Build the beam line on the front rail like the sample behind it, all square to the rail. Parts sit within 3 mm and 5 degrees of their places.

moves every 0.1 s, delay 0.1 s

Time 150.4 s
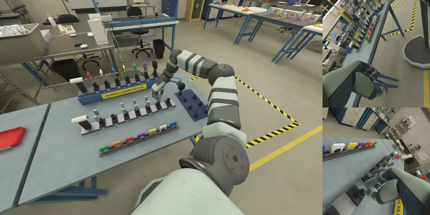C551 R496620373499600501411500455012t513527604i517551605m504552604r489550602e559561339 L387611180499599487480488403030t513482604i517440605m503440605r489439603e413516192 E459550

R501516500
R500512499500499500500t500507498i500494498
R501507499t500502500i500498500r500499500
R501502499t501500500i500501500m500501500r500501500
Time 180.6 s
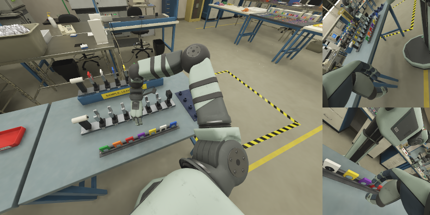C551 R471621326500600500501500400027t513520604i520559605m505559605r492534556e523540333 L387611180499599487480488403030t513482604i517440605m503440605r489439603e413516192 E459550

R479510471500481500500e459494483
R479511472500482501500e460496481
R483512476500484501500e464499481
R487511482500487500500e470501483
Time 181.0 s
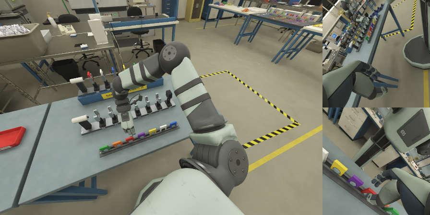C551 R462626314500600500529500404027t513520604i520558605m505559605r492534556e507538326 L387611180499599488480488403030t513482604i517440605m503440605r489439603e413516193 E459550

R494507490499493500500e482501489
R499502497
R501499500500500501500
hold
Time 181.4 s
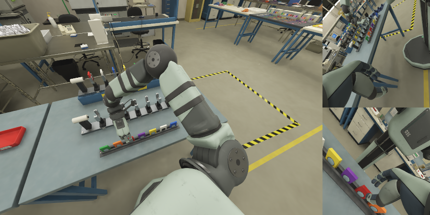C551 R459628310501600499537499407027t513520604i520558605m505559605r492534556e502538323 L388611180499599488480488403030t513482604i517440605m503440605r489439603e413516193 E459550

hold
hold
hold
hold
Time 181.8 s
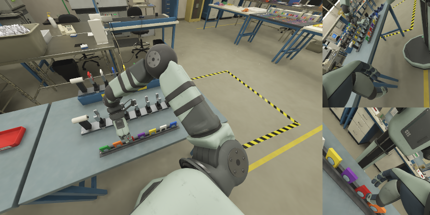C551 R459628310500600500537500407027t513520604i520558605m505559605r492534556e502538323 L387611180499599488480488403030t513482604i517440605m503440605r489439603e413516193 E459550

R503500501
hold
R502500501
hold
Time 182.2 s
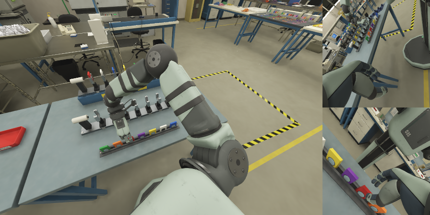C551 R459628311500600500537500407027t513520604i520558605m505559605r492534556e503538323 L387611180499599488480488403030t513482604i517440605m503440605r489439603e413516193 E459550

hold
R500506499
R499513498t500501500m500499500
R500515498t500504500i500496500m500496500
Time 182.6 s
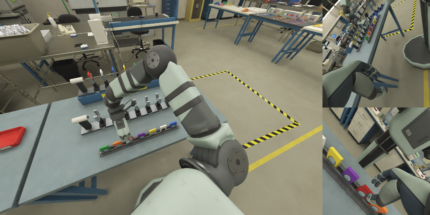C551 R459630311500600500537500407027t513520604i520558605m505559605r492534556e502538323 L387611180499599488480488403030t513482604i517440605m503440605r489439603e413516193 E459550

R501514499500501500500
R502512500t500504500i500496500m500496500
R502509500t500504500i500496500m500496500
R501504500i500496500m500496500
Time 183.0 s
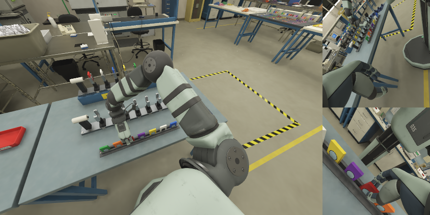C551 R459637310500600500536500407017t513524604i520554605m505554605r492534556e500543324 L387611180499599488480488403030t513482604i517440605m503440605r489439603e413516193 E459550

R501502500t500503500i500496500m500496500
Rt500503500i500496500m500496500
Rt500504500
Rt500502500i500499500m500499500
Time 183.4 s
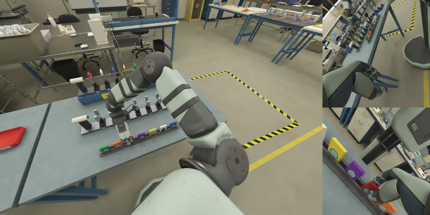C551 R458637310500600500536500407009t513528604i520549605m505549605r492534556e499543324 L387611180499599488480488403030t513482604i517440605m503440605r489439603e413516193 E459550

Rt500507498i500497499m500497499r500500498
Rt500501500i500498500m500498500r500499500
Ri500496500m500496500
Rt500501500i500499500m500499500r500500501
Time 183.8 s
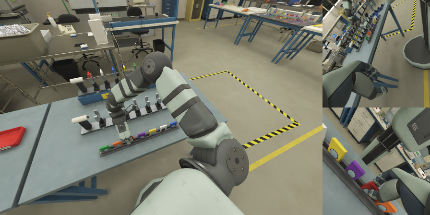C551 R458637310500600500536500407006t513529604i520548605m505548605r492533555e499543324 L387611180499599488480488403030t513482604i517440605m503440605r489439603e413516193 E459550

Rt501507498i499498499m500499499r500501498
R502498500t501509497m500499499r500500497
R501492500t501510498i499497499m500497499
R500484500500501501500t500508498i499496499r500500498
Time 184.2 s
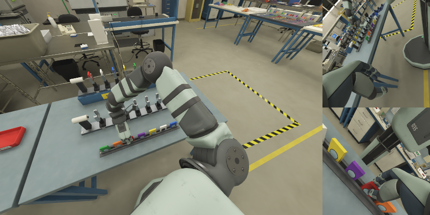C551 R459636310500600500536500407005t513531604i520548605m506548605r492534553e500542324 L387611180499599488480488403030t513482604i517440605m503440605r489439603e413516192 E459550

R497479502500506500500t500507498m499495498r500500498
R493478505500513500500r500500498
R488480508500517500500r500500498
R485482510500518500500
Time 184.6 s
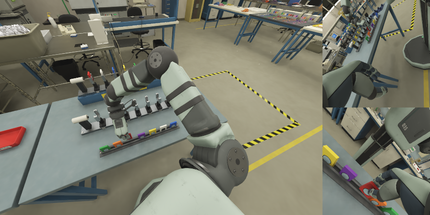C551 R455627312500600500521500402004t513531604i519548605m505548605r492534551e505540326 L387611180499599488480488403030t513482604i517440605m503440605r489439603e413516193 E459550

R483484511500518500500m500496498r500500498
R482485511501518500500
R482486511501517500500
R481487511500517500500r500501499
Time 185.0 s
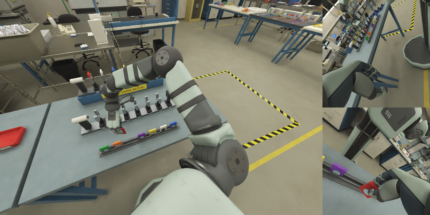C551 R447621317500600500495500400004t513531604i519548605m505547605r492534549e508541328 L387611180499599488480488403030t513482604i517440605m503440605r489439603e413516192 E459550

R481487512500518501500
R482487512500518501500
R482488512500518500500
R481488512500518500500r500501499
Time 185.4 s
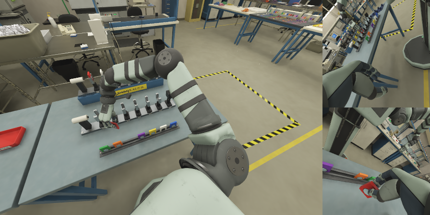C551 R438615322500600500468500405004t513531604i519548605m505547605r492535548e508543330 L387611180499599488480488403030t513482604i517440605m503440605r489439603e413516192 E459550

R481488512501518500500
R481488511501518500500
R481488511500518501500
R482488512500517501500
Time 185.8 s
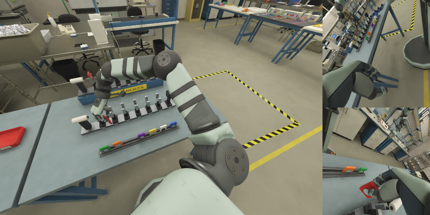C551 R430610327500600500444500417004t513531604i519548605m505547605r492536547e507545330 L387611180499599488480488403030t513482604i517440605m503440605r489439603e413516192 E459550

R481488512500518500500
R481489512501518500500
R481488512501518500500e489506496
R481488512500518500500e487506495
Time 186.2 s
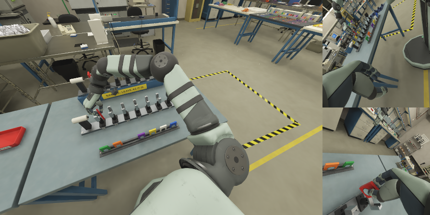C551 R422606332500600500426500432004t513531604i519548605m505547605r492536547e505545329 L387611180499599488480488403030t513482604i517440605m503440605r489439603e413516192 E459550

R481490512500518500500
R481491512501517501500
R482493511501516501500
R485497509500514500500
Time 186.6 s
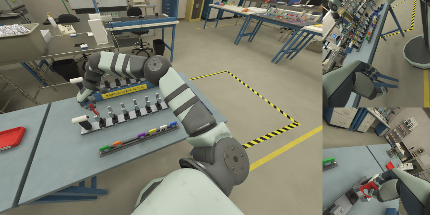C551 R413602337500600500411500454004t513531604i519548605m505547605r492536547e500547326 L388611180499599488480488403030t513482604i517440605m503440605r489439603e413516192 E459550

R492502505500508500500
R498505502
R502505501
R503503500
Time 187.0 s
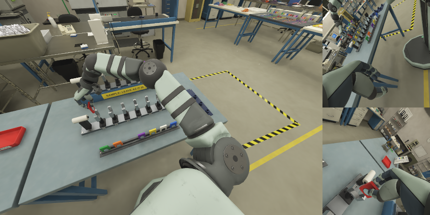C551 R410604340500600500407500463004t513531604i519548605m505547605r492536547e497549325 L388611180499599488480488403030t513482604i517440605m503440605r489439603e413516193 E459550

R502502499
hold
hold
hold
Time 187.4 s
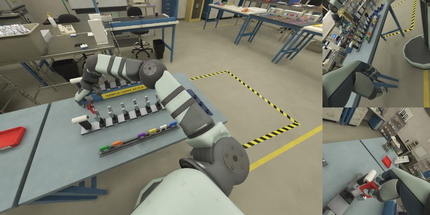C551 R410605339500600500407500463004t513531604i519548605m505547605r492536547e497549325 L388611180499599488480488403030t513482604i517440605m503440605r489439603e413516192 E459550

hold
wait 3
R503499499
hold
hold
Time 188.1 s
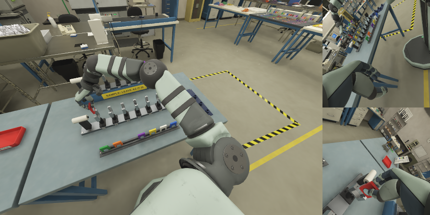C551 R410605339500600500407500463004t513531604i519548605m505547605r492536547e497549325 L388611180499599488480488403030t513482604i517440605m503440605r489439603e413516192 E459550

hold
R502501499499499501500
R503503497498498502500
R503505497498498502500
R503505499499498501500
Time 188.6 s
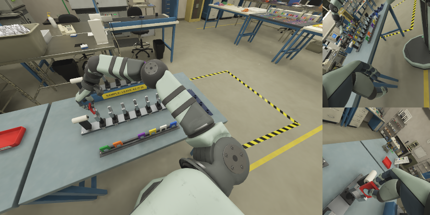C551 R410605339498600498408498461004t513531604i519548605m505547605r492536547e498550326 L388611180499599488480488403030t513482604i517440605m503440605r489439603e413516193 E459550

R502506500t499507498m500497499r500501500
R502506499
R502505499
hold
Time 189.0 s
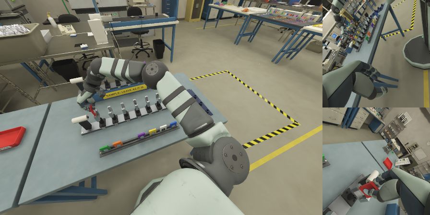C551 R410608338498600498409497460005t512531604i519548605m505548605r492536547e498551327 L388611180499599488480488403030t513482604i517440605m503440605r489439603e413516192 E459550

hold
hold
hold
R501508499500503501500
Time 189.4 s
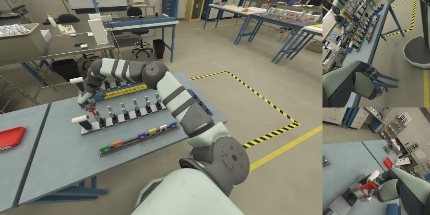C551 R410609338498600498409497460005t512531604i519548605m505548605r492536547e498552327 L388611180499599488480488403030t513482604i517440605m503440605r489439603e413516192 E459550

R501516499500506501500
R502517500
R502513500t500506498i500497499
R502508500t500502500i500499500m500499500
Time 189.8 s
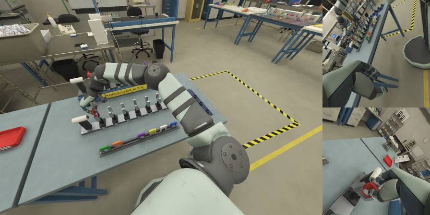C551 R410615338497600498407497465005t512531604i519547605m505548605r492537547e499555329 L388611180499599488480488403030t513482604i517440605m503440605r489439603e413516192 E459550

R502503499t500499500i500501500m500501500
R502500500500501500500
Rt500499500i500501500m500501500
R501500500t500499500i500502500m500501500
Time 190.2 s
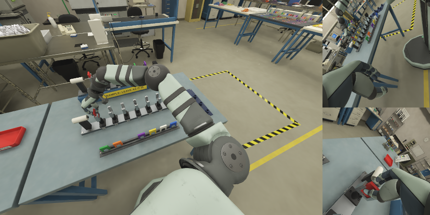C551 R410616339497600498406497465007t512529605i519549605m505549606r492537547e499555329 L388611180499599488480488403030t513482604i517440605m503440605r489439603e413516193 E459550

Rt500497500i500503500m500503500
Rt500494500i500507500m500507500r500499502
Rt501494500r500499504
Rr500499504
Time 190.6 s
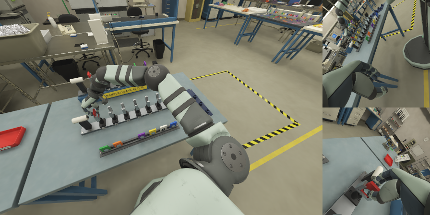C551 R410616338497600498406497465018t512525605i519554605m505555606r492536549e499555329 L388611180499599488480488403030t513482604i517440605m503440605r489439603e413516192 E459550

Rr500499505
R502496500r500499504
R502488500t500497500i500503500m500503500r500499504
R503480499500499500500
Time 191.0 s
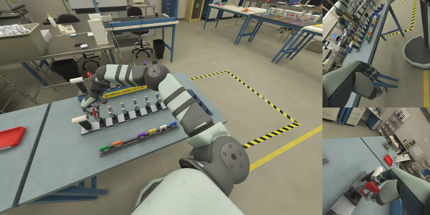C551 R410614339497600498406497465022t512522605i519556606m505557606r492534554e500554329 L388611180499599488480488403030t513482604i517440605m503440605r489439603e413516192 E459550

R508476499500495500500
R517478498500491500500
R529486497500486500500
R539495495500482500500
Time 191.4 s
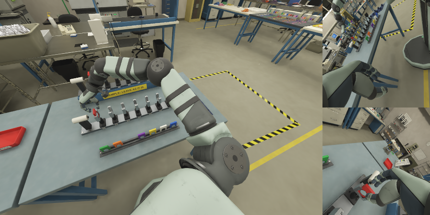C551 R417606338498600498411497454027t512520605i519559606m505559606r492534556e505548330 L388611180499599488480488403030t513482604i517440605m503440605r489439603e414516193 E459550

R543501495500481501500e527496512
R543504495500481500500e526499511
R542506495500481500500e524497508
R541507494500481500500
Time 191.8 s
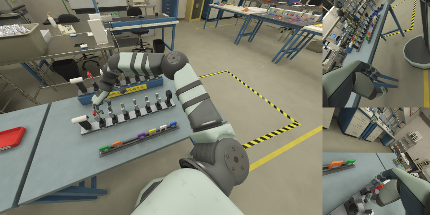C551 R434608336498600498428497431027t512520605i519559606m505559606r492534556e516546334 L387611179499599488480488403030t513482604i517440605m503440605r489439603e413516192 E459550

R542507494500481500500
R542508495500481499500
R542509495500482499500
R541509495500482500500
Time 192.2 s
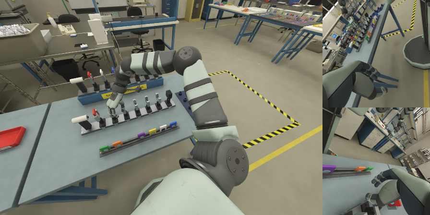C551 R451611334499600498450498414027t512520605i519559606m505559606r492534556e525543335 L387611180499599488480488403030t513482604i517440605m503440605r489439603e413516192 E459550

R541510495500481500500
R541510495500481500500
R541510495500481500500
R541510495501481500500
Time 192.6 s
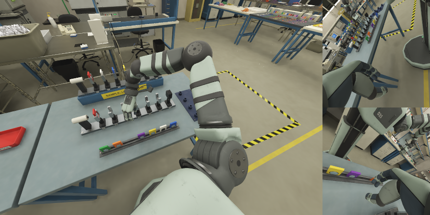C551 R468616332499600498476498403027t512520605i519559606m505559606r492534556e531539334 L387611180499599488480488403030t513482604i517440605m503440605r489439603e413516192 E459550

R541510495501481500500e506490495
R540510495500482500500
R540511495500482500500
R540511495501481500500e495482487
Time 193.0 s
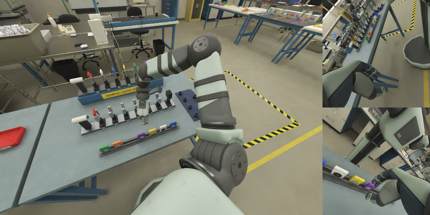C551 R485621330499600499503499400027t512520605i519559606m505559606r492534556e534534332 L387611180499599488480488403030t513482604i517440605m503440605r489439603e413516192 E459550

R540512494501481500500e489479484
R538512494500482499500e483480483
R531513496500484500500e474482481
R523511497501488500500e469485480
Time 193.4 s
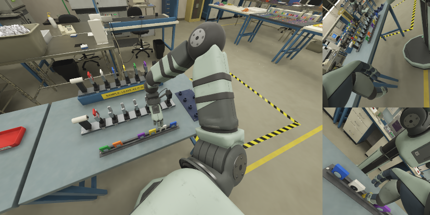C551 R501627328499600499530500405027t512520605i519559606m505559606r492534556e528525324 L387611180499599488480488403030t513482604i517440605m503440605r489439603e413516193 E459550

R513505498e479492487
R505501499500498500500
R502500500
Re496501499
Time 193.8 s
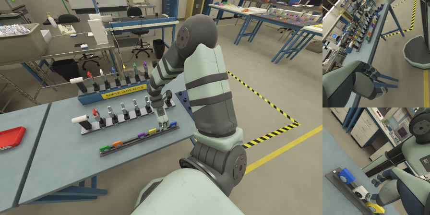C551 R504628328499600500535500406027t512520605i519559606m505559606r492534556e522523321 L387611180499599488480488403030t513482604i517440605m503440605r489439603e413516193 E459550

hold
hold
hold
R501500500
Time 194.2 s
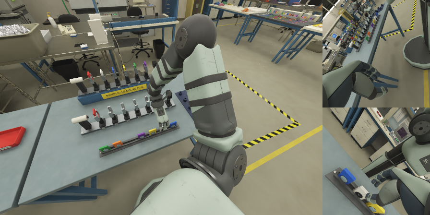C551 R504628328500600500535500406027t512520605i519559606m505559606r492534556e522523320 L387611180499599488480488403030t513482604i517440605m503440605r489439603e413516193 E459550

hold
R500501500
hold
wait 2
R501506502e492504502
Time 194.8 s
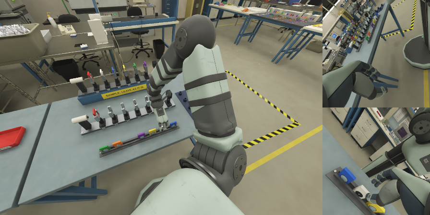C551 R503628328500600500535500406027t512520605i519559606m505559606r492534556e521523321 L387611180499599488480488403030t513482604i517440605m503440605r489439603e413516192 E459550

R501513504t500503500i500498500m500497500e485508503
R501516503t500506500i500494500m500494500e483511503
R501515501e485510502
R501512500t500504499i500498499m500498499
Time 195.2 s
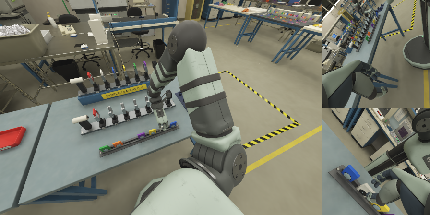C551 R503634329500600500535500406020t512523605i519555606m505555606r492534556e515527321 L387611180499599488480488403030t513482604i517440605m503440605r489439603e413516192 E459550

R502509499t501507498i500497499m500496498r500500498
R501505499t500502500i500496500m500496500r500499500
R501502499t500502501i500497501
R501501500t500501501i500497501m500497501r500500501
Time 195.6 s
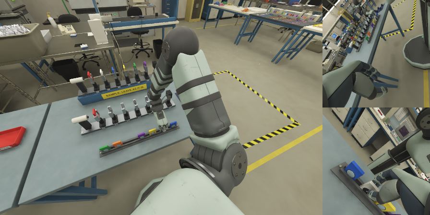C551 R503637329500600500535500406010t513528604i519551605m505551605r492534555e514528322 L387611180499599488480488403030t513482604i517440605m503440605r489439603e413516192 E459550

Rt500503499i500498499m500498499
Rt500501500i500498500m500499500
hold
Rt500498500i500499500m500499500
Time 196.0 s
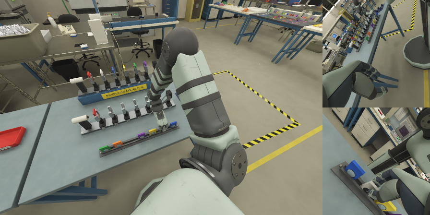C551 R503637329500600500535500406008t513529604i520549606m505549605r492534556e514529323 L387611180499599488480488403030t513482604i517440605m503440605r489439603e413516192 E459550

Ri500495500m500495500
Ri500494500m500494500
Ri500494500
Rt500504499i500498499m500499499
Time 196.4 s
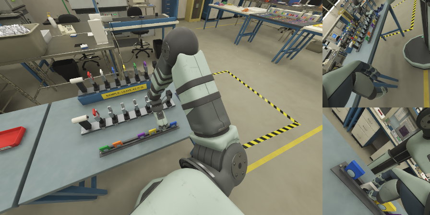C551 R503637329500600500535500406007t513527604i520545606m505545606r492534556e514529323 L387611180499599488480488403030t513482604i517440605m503440605r489439603e413516192 E459550

Rt501510498i499498498m500499498r500500498
R501498500t501512497i499498498
R501491500t501513497i500497498m499496498r500500497
R500482500t501511497i500496498
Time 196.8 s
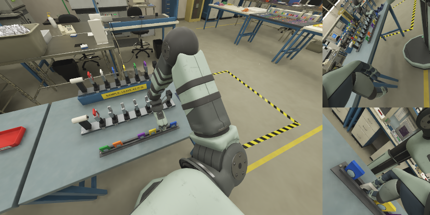C551 R503637329500600500535500406005t513528604i519544606m506546605r492534554e514527322 L387611180499599488480488403030t513482604i517440605m503440605r489439603e413516192 E459550

R497474500500506500500r500500498
R492469501500512499500i499497498r500500498
R485471504500516500500
R479476506500518500500i499497498r500500498
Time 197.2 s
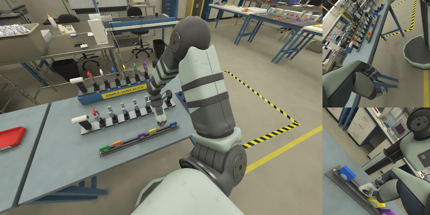C551 R500625329500600500524500403004t512528605i520543606m505546605r492534551e523522320 L387611180499599488480488403030t513482604i517440605m503440605r489439603e413516193 E459550

R474480507500518500500
R471482507500518500500i499497498r500500498
R471485507500518500500
R470487506500518500500
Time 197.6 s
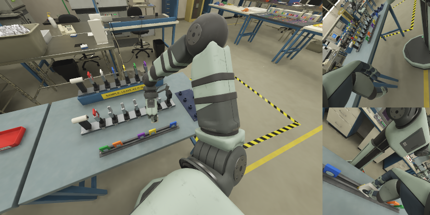C551 R489617332500600500497500400004t512528605i520543606m505546605r492534549e530524323 L387611180499599488480488403030t513482604i517440605m503440605r489439603e413516192 E459550

R469488507500518500500i499497498r500501498
R469488507500518500500
R469489507500518500500
R468490507501518500500
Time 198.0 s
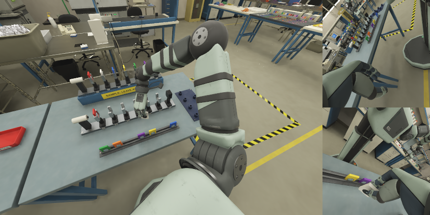C551 R475611335500600500471500404004t512528605i519543606m505546605r492535547e532528327 L387611180499599488480488403030t513482604i517440605m503440605r489439603e413516192 E459550

R469491507501518500500r499501500
R469491507500518501500
R468491507500518501500
R468491507500518500500
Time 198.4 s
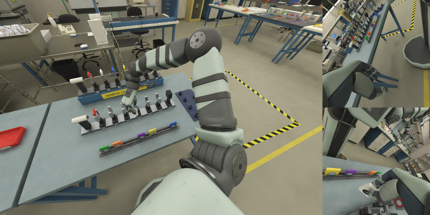C551 R461608338500600500446500416004t512528605i519543606m505546605r491536547e530531329 L387611180499599488480488403030t513482604i517440605m503440605r489439603e413516192 E459550

R468491507501518500500
R468492507501518500500
R468492507501518500500
R468492508500518501500
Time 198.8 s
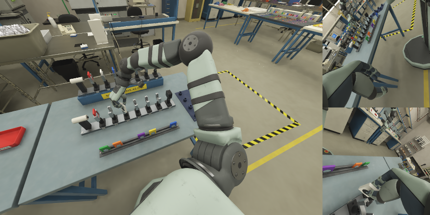C551 R446604341501600500426501433004t512528605i519543606m505546605r491536547e524533329 L387611180499599488480488403030t513482604i517440605m503440605r489439603e413516192 E459550

R468493508500518501500
R469494507501518500500
R472497506501516500500
R478500505500513501500
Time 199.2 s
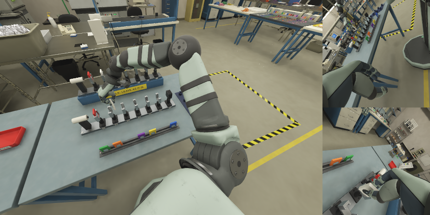C551 R432601345501600500411501455004t512528605i519543606m505546605r491536547e516535328 L387611179499599487480488403030t513482604i517440605m503440605r489439603e413516192 E459550

R488504503500508501500
R497505501
R502505500
R503504500
